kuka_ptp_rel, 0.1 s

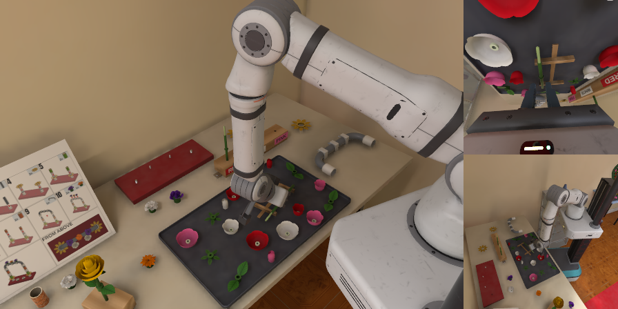R joints -41 62 117 -82 40 -1, 455 154 783, 36 -53 -77, 83 55 1, 19. Torso joints 596. Base. Camera -202 500 1553, 73 -24 -63, -36 -93 -6

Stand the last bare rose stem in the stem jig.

PTP_REL {A1 0.01, A2 1.80, A3 -1.10, A4 -0.81, A5 -0.10, A6 1.05}
